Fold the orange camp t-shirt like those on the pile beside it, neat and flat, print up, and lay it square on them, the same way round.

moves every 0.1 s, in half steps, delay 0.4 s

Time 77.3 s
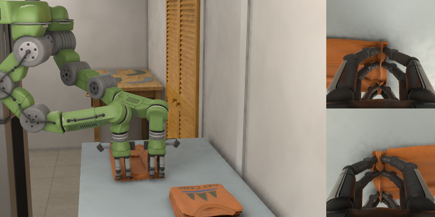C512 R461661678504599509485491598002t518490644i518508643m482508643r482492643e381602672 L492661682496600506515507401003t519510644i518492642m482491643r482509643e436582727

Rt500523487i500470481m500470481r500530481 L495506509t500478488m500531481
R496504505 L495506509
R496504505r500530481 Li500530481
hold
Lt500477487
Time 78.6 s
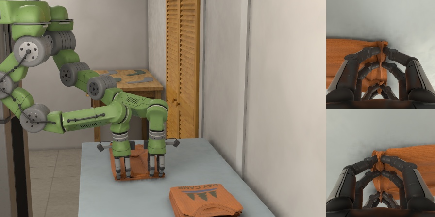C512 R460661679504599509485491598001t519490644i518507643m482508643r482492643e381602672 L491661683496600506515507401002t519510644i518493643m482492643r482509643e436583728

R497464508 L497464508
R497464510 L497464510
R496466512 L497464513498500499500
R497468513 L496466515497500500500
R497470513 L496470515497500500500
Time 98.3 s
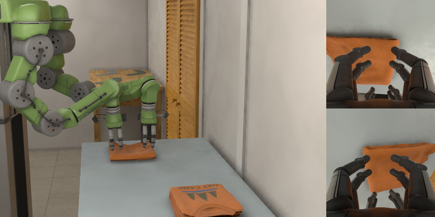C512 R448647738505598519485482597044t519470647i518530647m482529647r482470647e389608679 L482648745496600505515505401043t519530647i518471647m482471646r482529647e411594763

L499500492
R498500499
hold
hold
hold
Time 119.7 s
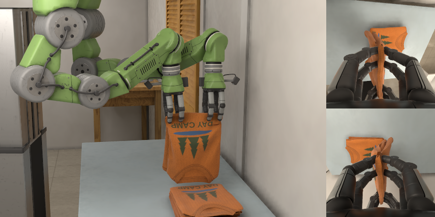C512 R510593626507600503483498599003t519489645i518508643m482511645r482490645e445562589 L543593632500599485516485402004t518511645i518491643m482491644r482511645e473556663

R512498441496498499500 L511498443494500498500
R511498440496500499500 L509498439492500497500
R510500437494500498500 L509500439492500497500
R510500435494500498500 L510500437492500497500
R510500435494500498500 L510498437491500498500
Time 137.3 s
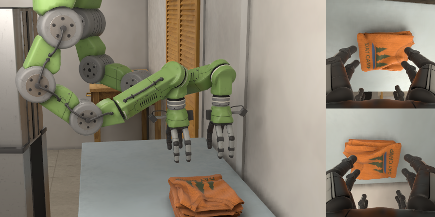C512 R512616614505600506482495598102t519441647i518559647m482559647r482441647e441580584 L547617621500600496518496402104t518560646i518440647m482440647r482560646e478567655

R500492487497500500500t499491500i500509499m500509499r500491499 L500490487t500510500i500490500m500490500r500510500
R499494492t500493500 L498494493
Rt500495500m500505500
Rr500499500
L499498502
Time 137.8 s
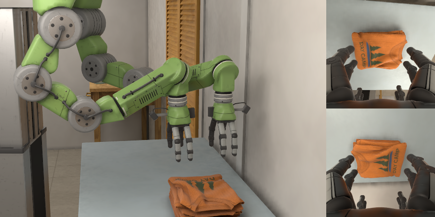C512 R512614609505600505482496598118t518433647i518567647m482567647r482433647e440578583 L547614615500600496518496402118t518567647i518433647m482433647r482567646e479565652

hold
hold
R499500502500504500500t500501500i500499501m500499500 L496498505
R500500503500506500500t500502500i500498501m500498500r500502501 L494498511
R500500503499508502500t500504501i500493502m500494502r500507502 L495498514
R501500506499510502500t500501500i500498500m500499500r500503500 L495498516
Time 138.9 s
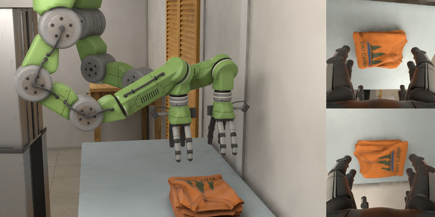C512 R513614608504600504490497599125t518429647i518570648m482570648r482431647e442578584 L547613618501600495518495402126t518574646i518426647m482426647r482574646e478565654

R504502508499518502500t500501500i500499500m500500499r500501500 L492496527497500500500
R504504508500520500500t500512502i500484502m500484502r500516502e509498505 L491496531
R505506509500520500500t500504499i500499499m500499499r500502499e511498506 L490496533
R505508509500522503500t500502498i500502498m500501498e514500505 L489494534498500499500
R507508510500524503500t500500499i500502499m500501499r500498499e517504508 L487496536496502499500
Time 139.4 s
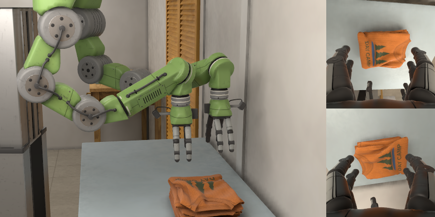C512 R515614610503600502503498600115t518434647i518564648m482565648r482436648e444578585 L545612623501600494517494402126t518574646i518426647m482426647r482574646e475567657

R509508512499526502500t500513501i500481501m500481501r500519501e515504507 L487496540
R507512513499528502500t500502500i500499499m500499499r500502499 L487496543497500500500
R509512515499528502500t500502499i500501498m500501498r500499498 L486494545
R511512516499530502500t500501499i500500499m500500499r500500499 L486494545497500500500
R511512516499530502500t500514500i500480500m500480500r500520500 L486494545497502500500
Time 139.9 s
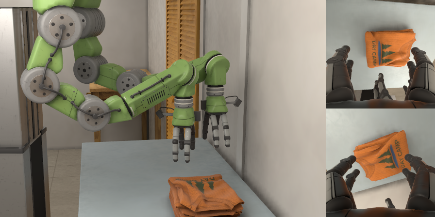C512 R517617612502600501524498597096t518443648i518555649m482555648r482445648e447578586 L543611632502600491517491402126t518574646i518426647m482426647r482574646e471569663

R509514517499532502500t500501500i500498500m500498500r500502500 L485496546497502500500
R509516517500534500500t500503499i500499499m500498499r500501499 L486494547497500500500
R511516519500536500500t500502499i500501499m500500499r500499499 L486494547496500499500
R511518519501536498500t500501500i500495499m500495499r500505499 L485494546
R511520519501536498500t500509500i500481498m500481498r500520498 L486494545498500499500
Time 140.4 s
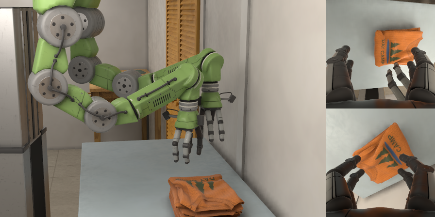C512 R520621616500600500550500587074t518453647i518543648m482544648r482457648e452580589 L540610644502599488516488402126t518574646i518426647m482426647r482574646e466570669

R511522519500536500500t500503500i500497500m500497500r500503500 L487494543497500500500
R510522520500534500500t500506500i500496500m500496500r500504500 L485496542
R510522520501532498500t500505500i500500501m500500501 L487496540497502500500
R508522519501530498500t500507500i500495500m500495500r500504500 L488496539
R508520519501528498500i500495500r500504500 L489494534498500499500
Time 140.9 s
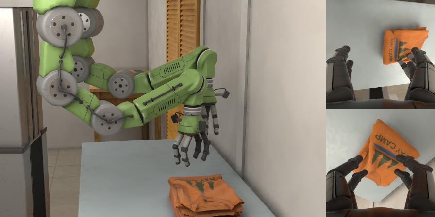C512 R523626621499600500575501566062t518458647i518535646m482535646r482466646e456584592 L537609656503599485516484403126t518574646i518426647m482426647r482574646e462570674

R507520518501526498500t500505500i500495500m500495500r500505500 L488496531498500499500
R508518516501524498500t500505500i500496500m500496500r500504500 L490496530497500500500
R506518515500522500500t500505500i500495500m500495500r500505500 L490496525
R505516514500520500500t500505500 L492496524
R504514511501518498500t500506499i500491498m500491498r500509498 L491496521500500500500
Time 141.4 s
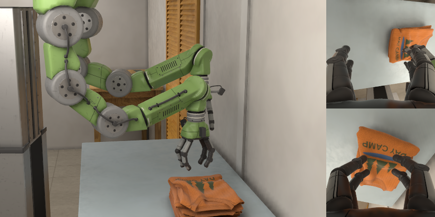C512 R526632627499600500590501543052t518465647i518533647m482533647r482467647e458586594 L534608666504598482515482403126t518574646i518426647m482426647r482574646e458570677

R504512511501516498500t500502500i500498500m500498500r500502500 L493498519498500499500
R503512510501514498500t500504499i500495499m500495499r500505499 L493498515
R501512508500512500500t500510498i500487497m500488497r500512497 L495496514
R504508508500512500500t500501500i500500501m500500501r500499500 L495496514
R504508508500510500500t500503499i500495499m500495499r500505499 L494498511499502502500
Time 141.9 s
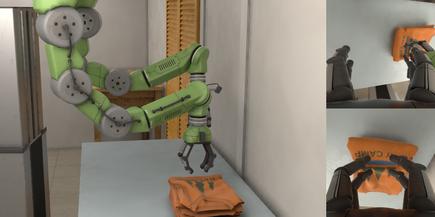C512 R528636630499600500596500527036t518473646i518525646m482525646r482475646e460586596 L532607673503598481515480403126t518574646i518426647m482426647r482574646e457569679

R502508507501510498500t500497501i500506502m500505502r500495502 L494498511
Rt500499501 L495498506498500499500
hold
hold
hold
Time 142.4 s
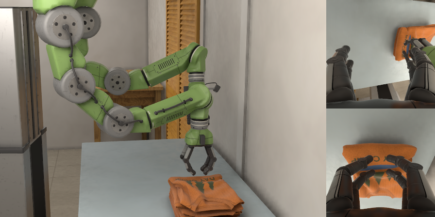C512 R530639633499600500599501516026t518478645i518519645m482520645r482480645e462586597 L532607676503598480514480403126t518574646i518426647m482426647r482574646e456569681

L500498497
R498500499
R498502499
R498504499
R498508499
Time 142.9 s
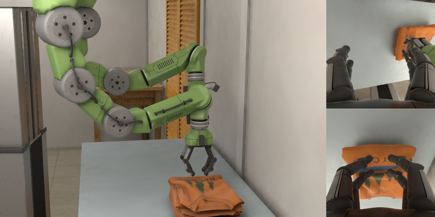C512 R529640633500600500599500515032t518476647i518524647m482523647r482477646e462587597 L531607676504598479515479403126t518574646i518426647m482426647r482574646e456569681

R497510498
R497512498
R498512499
R498512499
R498512499
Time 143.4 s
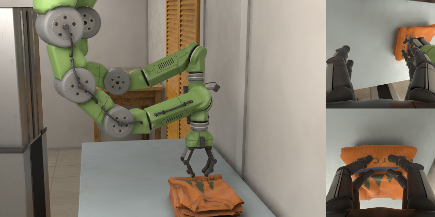C512 R530641633500600500599500515032t518476647i518524647m482523647r482477646e462587597 L532607676504598479515479403126t518574646i518426647m482426647r482574646e456569681

R497512498
R498510496
R499508492
R501506483
R502504474
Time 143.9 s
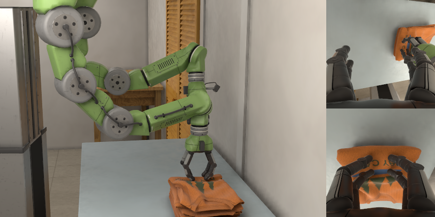C512 R529645633500600500599500516032t518476647i518524647m482523647r482477646e461588597 L532607676504598479515479403126t518574646i518426647m482426647r482574646e456569681

R502500471
R502500471
R504500472
R504500472
R502500474
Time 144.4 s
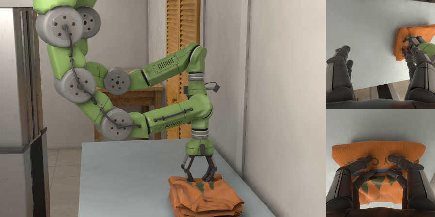C512 R530647628500600500599500515032t518476647i518524647m482523647r482477646e460588595 L532607676504598479515479403126t518574646i518426647m482426647r482574646e456569681

R501502476
R501500476
R502500478
R502500481m500501500
R501500483
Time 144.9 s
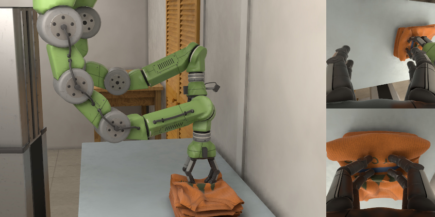C512 R531647622500600501599500515031t518476647i518524647m482523647r482477646e460589592 L532607676504598479515479403126t518574646i518426647m482426647r482574646e456569681

R501498486
R501498486
R501500488
R500500490
R499500492r500499501
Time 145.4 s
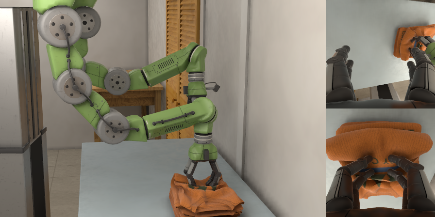C512 R532647617500600501599500516031t518476647i518524647m482524646r482477646e459589591 L532607676504598479515479403126t518574646i518426647m482426647r482574646e456569681

R499498492m500501500
hold
hold
hold
hold
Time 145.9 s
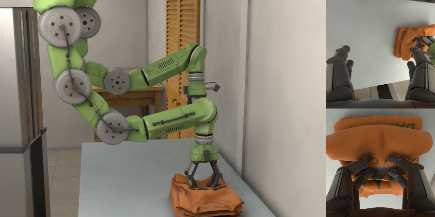C512 R532647615500600500599500516031t518476647i518524647m482523646r482476647e459590590 L532607676504598479515479403126t518574646i518426647m482426647r482574646e456569681

hold
Ri500501499
hold
R497500500m500501501
R498500503i500500501r500500499
R496500505i500500501
R498498506m500501500
R497498508
R497500508
R495500509m500500499
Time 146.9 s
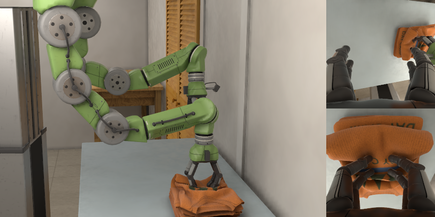C512 R532647615500600500599500515032t518476647i518524646m482524647r482477646e459590590 L532607676504598479515479403126t518574646i518426647m482426647r482574646e456569681

R496498512m500499500
R497498513
R496498515
R496498515
R495500516
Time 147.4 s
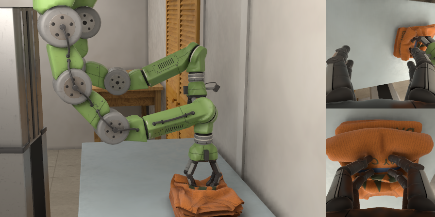C512 R532647618500600500599500515032t518476647i518524647m482524646r482476646e459589591 L532607676504598479515479403126t518574646i518426647m482426647r482574646e456569681

R495500516
R494500518
R494498518
R495498519
R497500518
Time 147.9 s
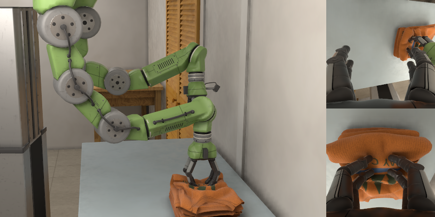C512 R531647622500600500599500515032t518476647i518524647m482523647r482476646e460589593 L532607676504598479515479403126t518574646i518426647m482426647r482574646e456569681

R495500516
R495498516500500500500
R496498515
R495498514
R496498512
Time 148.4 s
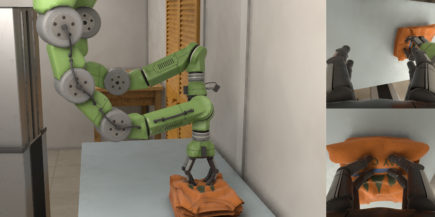C512 R530647627500600500599500516032t518476647i518524647m482523647r482476646e460589594 L532607676504598479515479403126t518574646i518426647m482426647r482574646e456569681

R497498510
R497498508
R497498508
R498498506
R496498505
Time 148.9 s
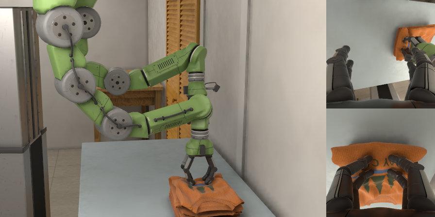C512 R530647631500600500599500516032t518476647i518524647m482523647r482476646e461588596 L532607676504598479515479403126t518574646i518426647m482426647r482574646e456569681

R496498505
hold
hold
hold
hold
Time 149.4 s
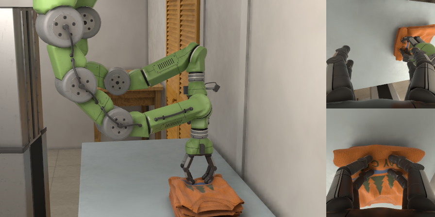C512 R529647632500600500599500515032t518476647i518524647m482523647r482476646e461588597 L532607676504598479515479403126t518574646i518426647m482426647r482574646e456569681

hold
R498500496
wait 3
R498496499
R498494499
R498492499
R498490499
R498488499
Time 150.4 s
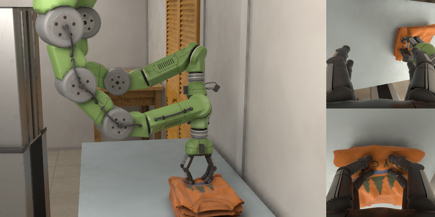C512 R529647632500600500599500515032t518476647i518524647m482523647r482476646e461588597 L532607676504598479515479403126t518574646i518426647m482426647r482574646e456569681

R498486499
R498484499
R498480499t500499500i500501500m500501500r500499501
R497476500
R498472499t500497500i500503500m500503500r500497500
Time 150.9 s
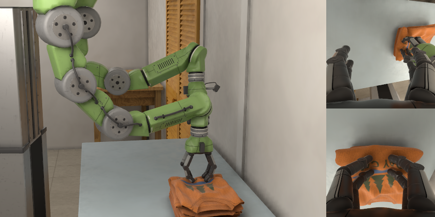C512 R530645632500600500599500516032t518476647i518524647m482523647r482476646e461588597 L532607676504598479515479403126t518574646i518426647m482426647r482574646e456569681

R497468498t500493500i500507500m500508500r500493500
R497464498t500498500i500502500m500503500r500498500
R497460498t500494500i500506500m500506500r500494500
R498456496t500498500i500502500m500502500r500497500
R498456496t500492500i500508500m500508500r500492500
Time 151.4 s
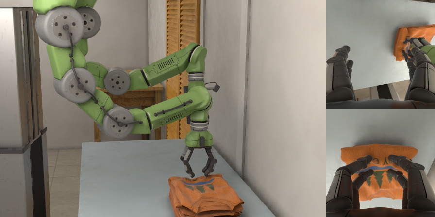C512 R529639632500600500599500516036t518474647i518526647m482525647r482474647e462587597 L532607676504598479515479403126t518574646i518426647m482426647r482574646e456569681

R496456495t500498500i500502500m500502500r500498500
R496456495t500494500i500507500m500507500r500494500
R496458495t500498500i500503500m500503500r500498500
R496464495t500493500i500508500m500508500r500492500
R498468496t500498500i500502500m500502500r500497500
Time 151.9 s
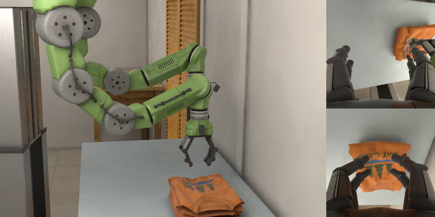C512 R529628632500600500599500516052t518466647i518533647m482533647r482466647e463584597 L532607676504598479515479403126t518574646i518426647m482426647r482574646e456569681

R498472496t500494500i500506500m500507500r500493500
R497476498t500498500i500502500m500502500r500497500
R497478498t500493500i500508500m500507500r500493500
R497482498t500489500i500512500m500511500r500489500
Rt500486500i500515500m500515500r500486500
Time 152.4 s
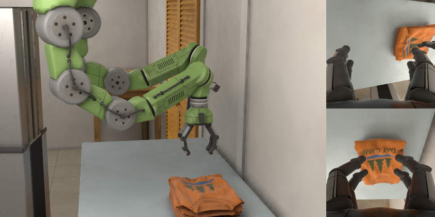C512 R529619631500600500599500516063t518460647i518540647m482540647r482460647e464580598 L532607676504598479515479403126t518574646i518426647m482426647r482574646e456569681

R500494497
Rm500506499
R498498499t500498500
hold
Rt500502500i500498500m500498500r500502500
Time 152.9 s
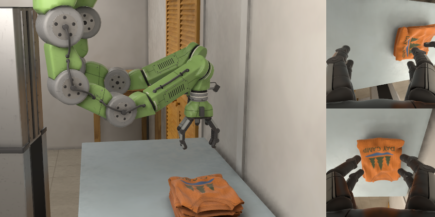C512 R529615631500600500599500515093t518446647i518554647m482554647r482446647e464578598 L532607676504598479515479403126t518574646i518426647m482426647r482574646e456569681

R497504498498500499500
R498508499t500501500i500499500m500499500r500500499
R497512500496500499500t500499500r500499500
R499514502496500499500t500496500i500503500m500503500r500496500
R497522500493500499500
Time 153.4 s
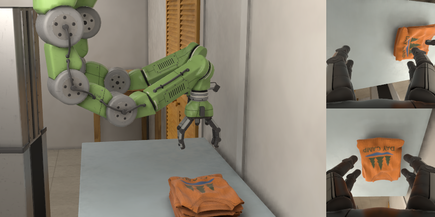C512 R529615631500600500599500515097t518444647i518557647m482557647r482444647e464578598 L532607676504598479515479403126t518574646i518426647m482426647r482574646e456569681

R499526502491500498500m500503500
R496530502491500498500t500496500i500504500m500504500r500496500
R498532503491500498500t500498500i500502500m500502500r500498500
R498536503490500497500t500494500i500506500m500506500r500494500
R498538503490500497500t500499500i500502500m500502500r500498500
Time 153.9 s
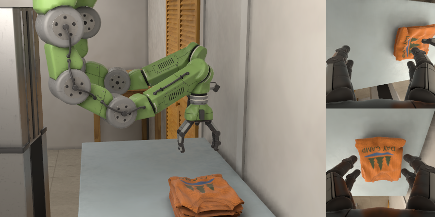C512 R529619631500600495599501515101t518441647i518558647m482558647r482441647e464580599 L532607676504598479515479403126t518574646i518426647m482426647r482574646e456569681

R496536502490500497500t500494500i500507500m500507500r500494500
R499534502490500497500t500499500i500502500m500502500r500498500
R499532502490500497500t500494500i500507500m500506500r500494500
R497528500491500498500t500499500i500501500m500501500r500498500
R497522500494500498500t500494500i500505500m500506500r500494500
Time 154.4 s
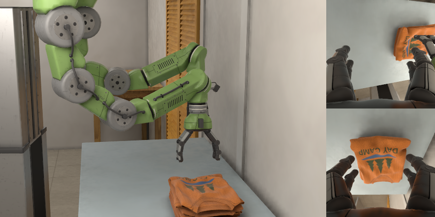C512 R529629632501599486599501515111t518436647i518563647m482564647r482436647e463583601 L532607676504598479515479403126t518574646i518426647m482426647r482574646e456569681

R497518500494500498500t500498500i500501500m500502500r500498500
R499514502t500496500i500504500m500504500r500496500
R498510499497500500500
R498510499498500499500
R498510499
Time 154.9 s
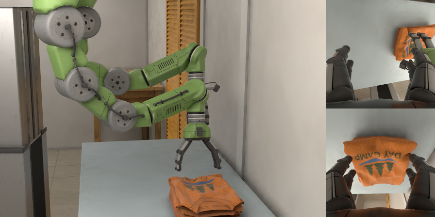C512 R529637632503598478599500515126t518429647i518571647m482571647r482428647e463584603 L532607676504598479515479403126t518574646i518426647m482426647r482573647e456569681

R497510500
R497508498
R498508499
R497510500
R498510503
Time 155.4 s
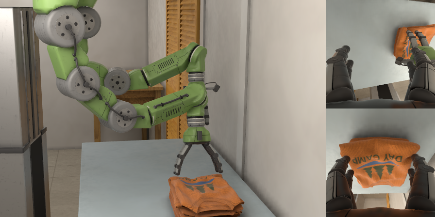C512 R529640632504597476599500515126t518426647i518574647m482574647r482426647e463584604 L532607676504598479515479403126t518574646i518426647m482426647r482573647e456569681

R497510500
R497508500
R496510502
R498510503
R498510503
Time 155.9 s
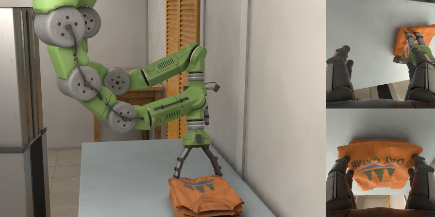C512 R529643633504597476599500515126t518426647i518574647m482574647r482426647e463585604 L532607676504598479515479403126t518574646i518426647m482426647r482573647e456569681

R499506502
R499504502
R496502502
R496500502
hold
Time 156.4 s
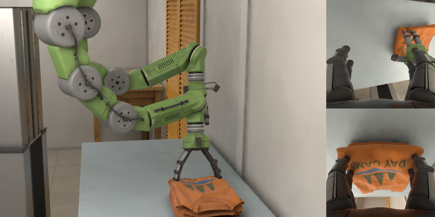C512 R529645634504597476599500515126t518426647i518574647m482574647r482426647e463585604 L532607676504598479515479403126t518574646i518426647m482426647r482573647e456569681

Re506484502
hold
hold
R498496499
R498492499
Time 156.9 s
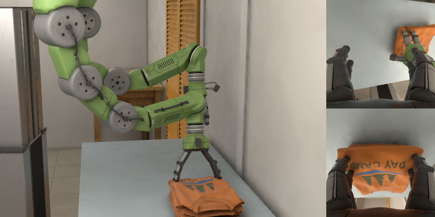C512 R529646634504597476599500515126t518426647i518574647m482574647r482426647e463585605 L532607676504598479515479403126t518574646i518426647m482426647r482573647e456569681

R498490499502500501500
R497488498
R497484498503500500500
R500480497503500500500
R500476497
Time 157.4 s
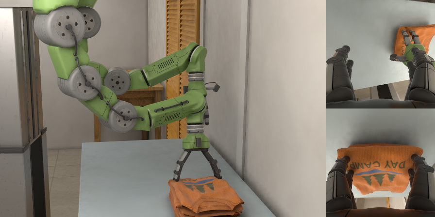C512 R529645635504597476599500515126t518426647i518574647m482574647r482426647e463584605 L532607676504598479515479403126t518574646i518426647m482426647r482573647e456569681

R500470497503500500500
R497466498506500502500
R498460496508500503500
R499454494509500502500
R499450492512500501500
